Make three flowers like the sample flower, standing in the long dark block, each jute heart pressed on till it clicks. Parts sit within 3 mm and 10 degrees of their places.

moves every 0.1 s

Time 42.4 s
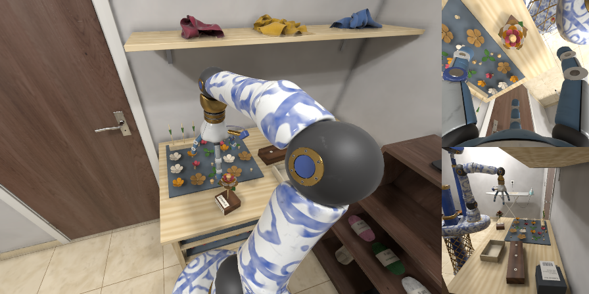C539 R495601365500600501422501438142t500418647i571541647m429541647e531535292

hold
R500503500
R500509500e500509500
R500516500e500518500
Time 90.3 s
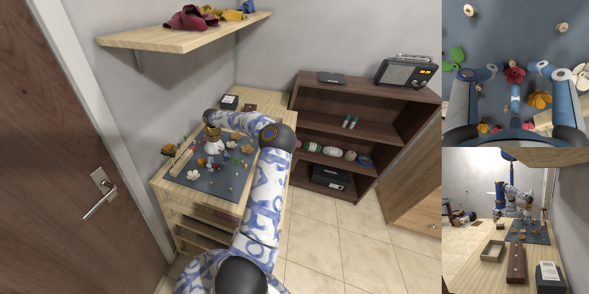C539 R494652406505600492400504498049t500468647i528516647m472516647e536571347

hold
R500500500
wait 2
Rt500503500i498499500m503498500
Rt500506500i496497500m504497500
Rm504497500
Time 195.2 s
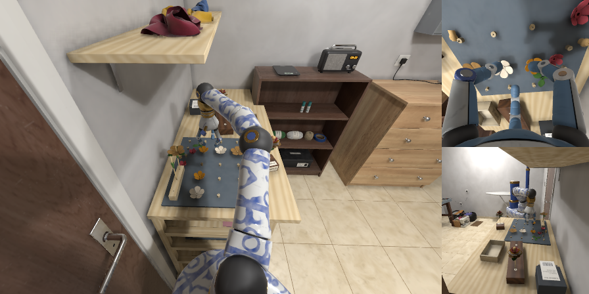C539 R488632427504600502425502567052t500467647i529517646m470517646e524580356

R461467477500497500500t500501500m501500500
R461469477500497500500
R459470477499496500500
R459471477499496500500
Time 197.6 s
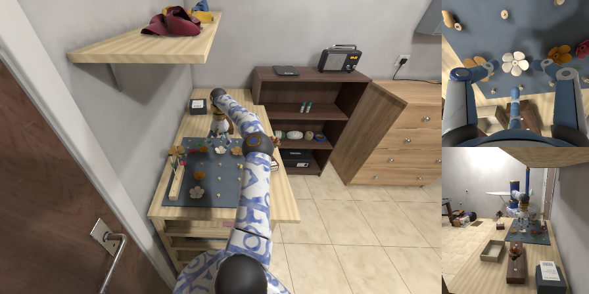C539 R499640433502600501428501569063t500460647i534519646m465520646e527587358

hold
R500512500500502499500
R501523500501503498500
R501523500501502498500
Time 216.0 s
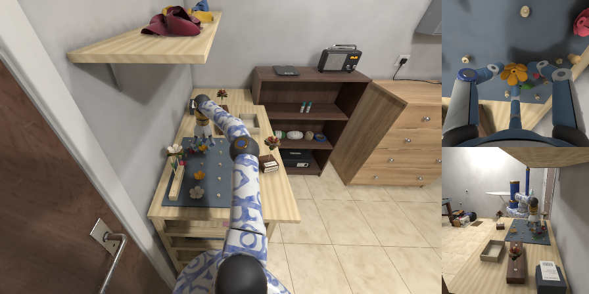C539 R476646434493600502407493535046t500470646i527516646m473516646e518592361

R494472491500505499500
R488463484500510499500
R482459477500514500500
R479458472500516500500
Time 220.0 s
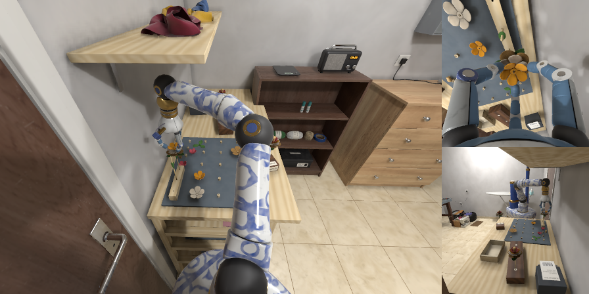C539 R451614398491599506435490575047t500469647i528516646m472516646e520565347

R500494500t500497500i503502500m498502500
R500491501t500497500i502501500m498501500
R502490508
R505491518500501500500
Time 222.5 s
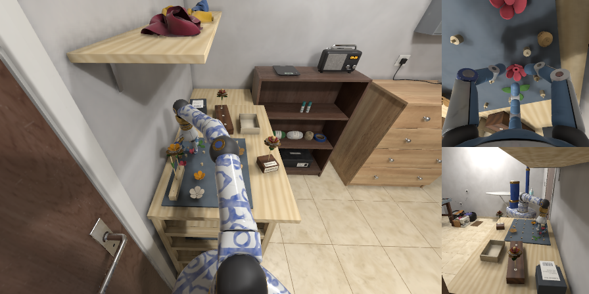C539 R463651434507600507445498584037t500473645i523513644m478513644e502593362

R500505500t500496502i505503503m495503503
hold
hold
hold
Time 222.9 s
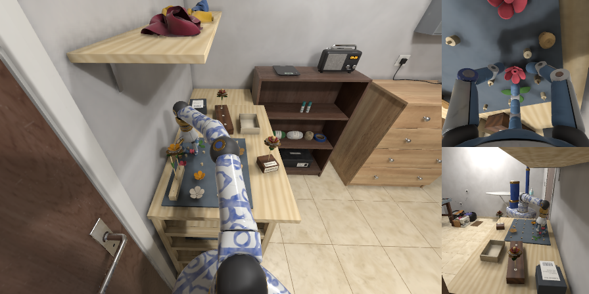C539 R463653434507599507445498584045t500470646i526515647m474515647e503593362

hold
R501498499499500501500t500502500i497498500m503498500
R501498499498500501500t500505500i495497500m505497500
hold
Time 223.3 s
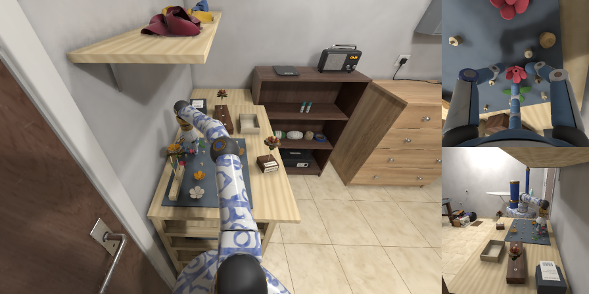C539 R463652434506600506445499584039t500473646i523514647m476513647e503593362

R500500500t500505500i495497500m505497500
Rt500501500i498499499m502499499
Rm502499499
Ri499499499
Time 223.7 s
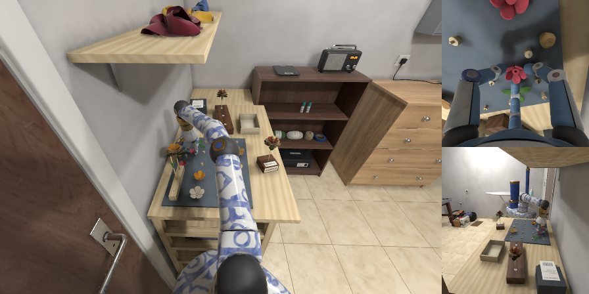C539 R463652434506600506445499584034t500474647i521513646m479512646e502594362

hold
Rt500501500
R500499500
R500498500
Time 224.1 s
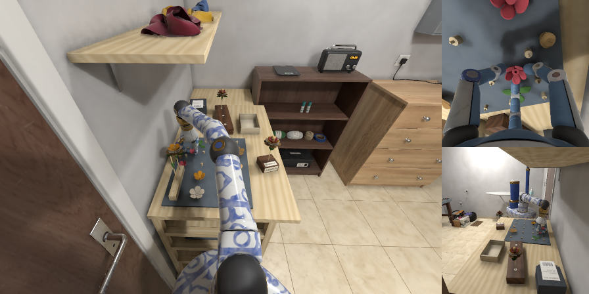C539 R463652434506600506445499584034t500474647i521512646m479512646e502594362

R500496500
R500494500
R500492500
R500489500
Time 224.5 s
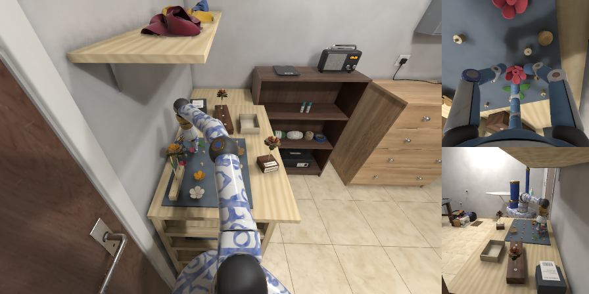C539 R463649434506600506445499584034t500474647i521512646m479512646e502593361

R500485499500499500500
R498476496499496500500
R497467493499493500500
R494460487499490500500
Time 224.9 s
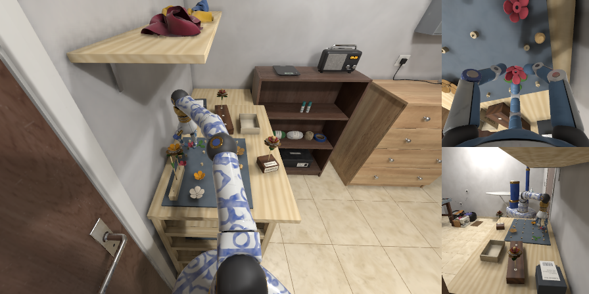C539 R462638431506600505439499579034t500474647i521512646m479512646e500589360

R493457482499488500500
R491457476499488499500
R489459472499488499500
R487461469498488500500
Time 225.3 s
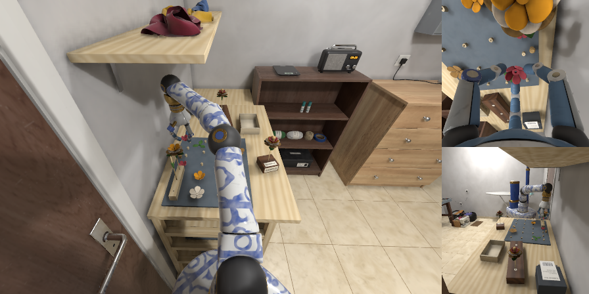C539 R458620421506600506426501567034t500474647i521512646m479512646e502578356

R487465468498488500500
R487471468498489500500
R488476470499490500500
R491485478499494500500
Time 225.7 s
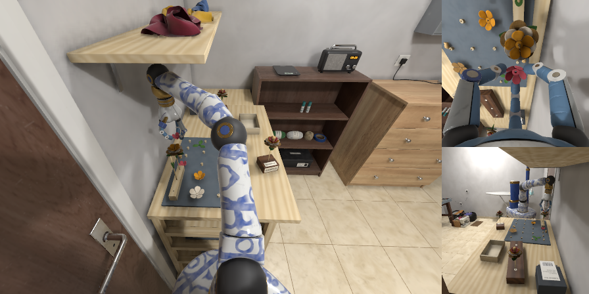C539 R452608407505600506416501554034t500474647i521512646m479512646e505569351

R495493487
R497498494
R499499497
hold
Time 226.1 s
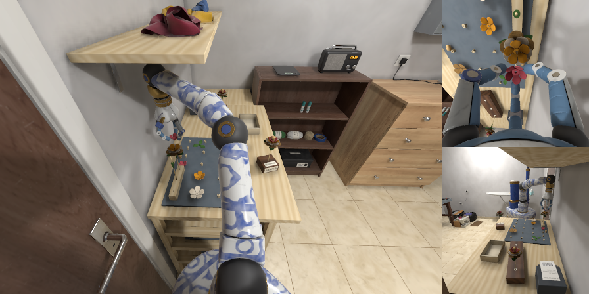C539 R451607405505600505416502554034t500474647i521512646m479512646e505567349

R500500500
hold
hold
R499501495497499499500
R499502490495499499500
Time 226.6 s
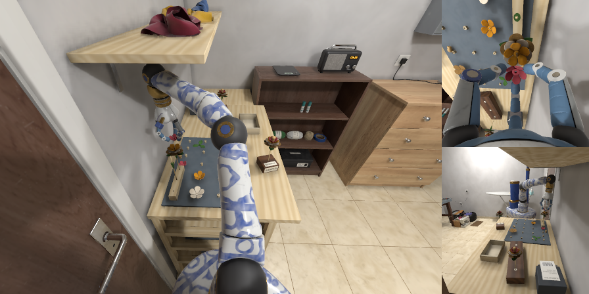C539 R451607403506600502415504553034t500474647i521512646m479512646e505568350

R499503489494500499500
R500503490494500500500
R499504493496500500500
R500505494
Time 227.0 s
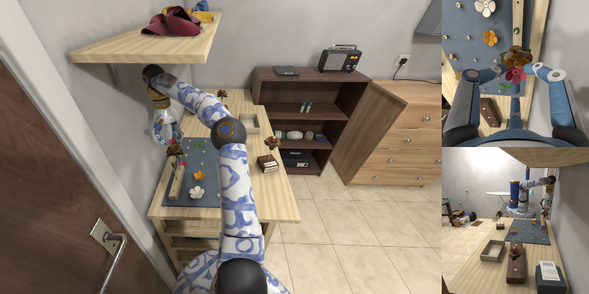C539 R451609399506600496415508553034t500474647i521512646m479512646e505569350

R500505496i499500500
R500504498
R500505500
R500506500
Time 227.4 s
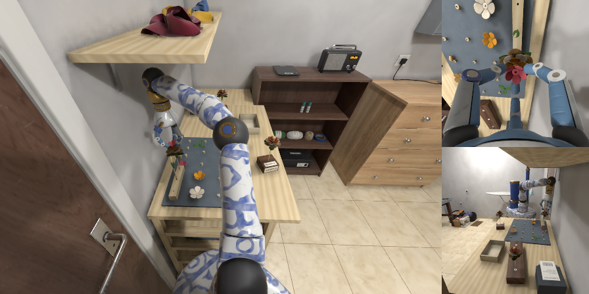C539 R451611399507600496415508553034t500474647i521513646m479512646e506569350

R500505500
R500504499
R501503499
R502503499
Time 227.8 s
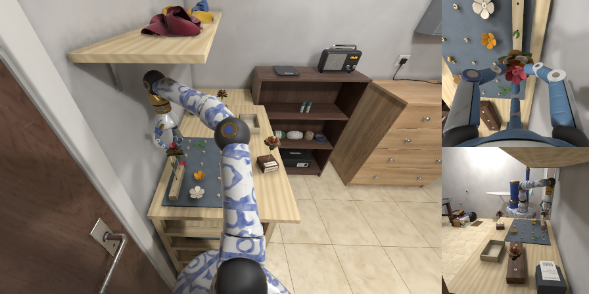C539 R451613398507600496416508553034t500474647i521513646m479512646e507569351

hold
hold
Ri499499500
hold
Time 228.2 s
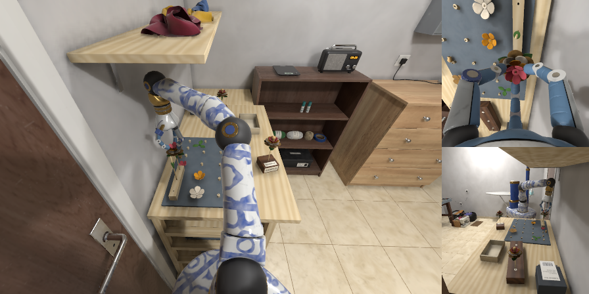C539 R451613398507600496415508553034t500474647i521513647m479512646e508569351

hold
R500499500
R500498500t500499500i501500500m499500500
R500497500t500498500i502501500m499501500
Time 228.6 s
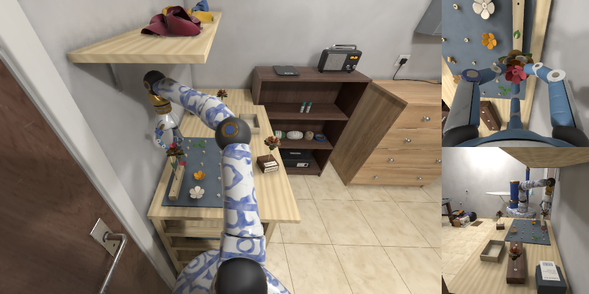C539 R451613398506600496416508553034t500474647i521513647m479512646e508569351

R500497500t500497500i502502500m498501500
R500494499t500497500i503502500m496502500
R501491500
R507488502500498500500i502501500
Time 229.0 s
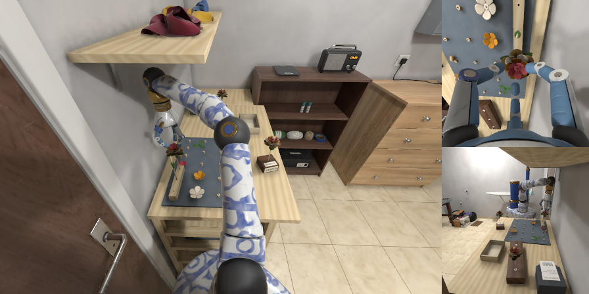C539 R451610398506600496415508553042t500470647i524515647m475514646e507568350

R513488504499494500500m499501500
R515488507499489501500i501500500
R512489510499484502500
R509491512499481502500
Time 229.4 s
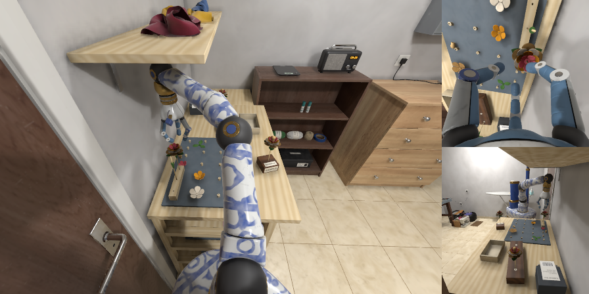C539 R456605401505600495408507539043t500470647i525515647m475514646e508568350

R507493514499480501500
R504496516500481501500
R503498517500481501500
R501501517500481501500
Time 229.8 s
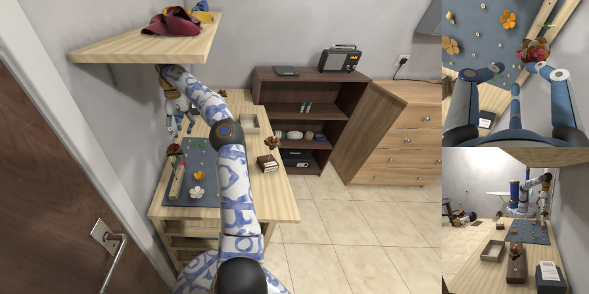C539 R459603409504600496400505507043t500470647i525515647m475515646e503571352

R499504516501481501500
R498507515502481501500
R498509514502481502500
R497511513502481502500
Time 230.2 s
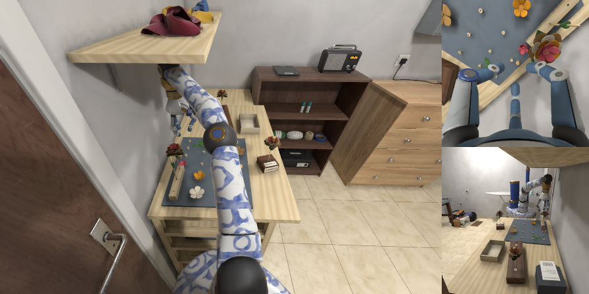C539 R458607415503600499402502479043t500470647i525515647m475515646e499575353

R497513511502481501500
R496514509502481501500
R496514508501481501500
R496515508501481501500
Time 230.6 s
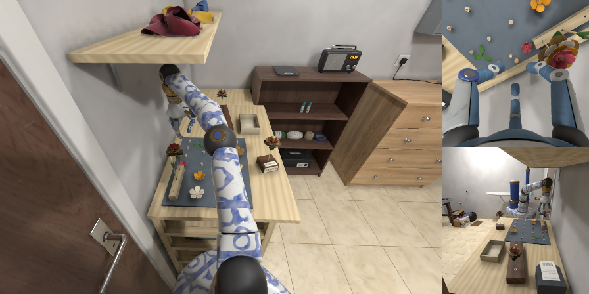C539 R456613419501600502412502452043t500470647i525515647m475515646e499578355

R496516507500480500500
R496515506500480500500
R496516505500481500500
R496516504499481500500
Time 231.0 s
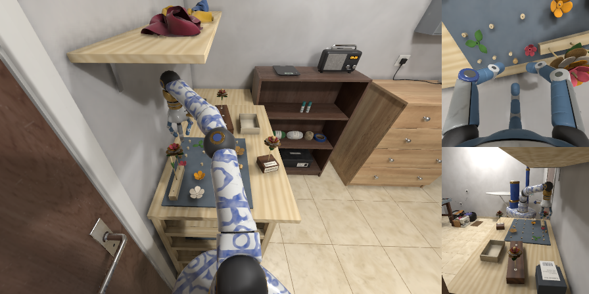C539 R455620422501600502430502429043t500470647i525515647m475515646e499582357

R496517503499481500500
R495517503499481500500
R496516503499481500500
R496517502499481500500
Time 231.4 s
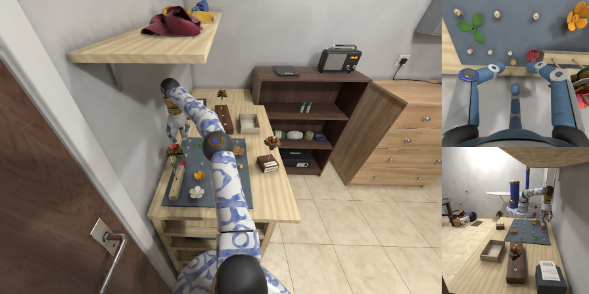C539 R453627423501600501453501412043t500470647i525515647m475515646e497586359

R496517502499481501500
R497517502499481501500
R496517501499481500500
R496520500500481500500
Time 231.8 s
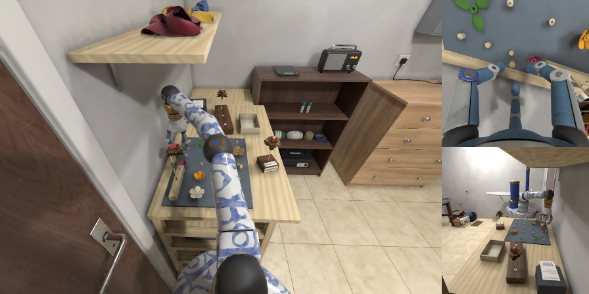C539 R451635424501600500480500402043t500470647i525515647m475515646e498590360

R495523500500482501500
R497517501500487501500
R498510500500493500500
R500504500500497500500
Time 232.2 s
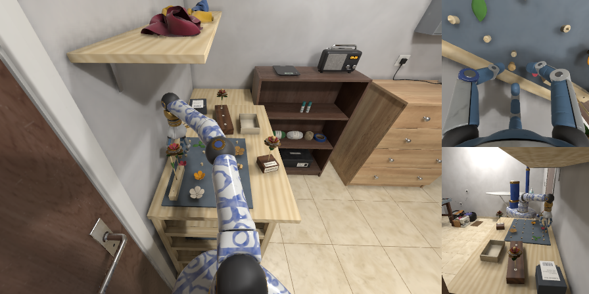C539 R450642424500600500497500400043t500470647i525515647m475515646e499593361

hold
hold
hold
R496506501t500501500i499499500
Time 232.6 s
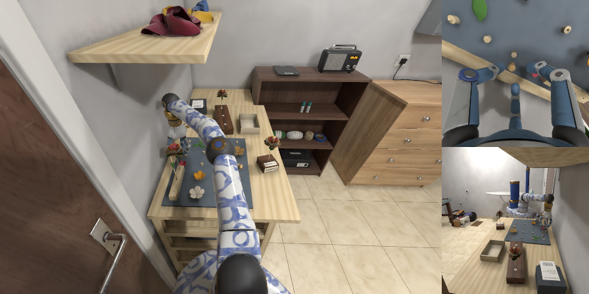C539 R450642424500600500497500400043t500470647i525515647m475515646e499593361

R493513501t500507498i492495497m507496498
R493516501t500503500i498499500m501499500
R495515501t500504499i495497499m505497499
R497513500t500510496i488493495m512493495
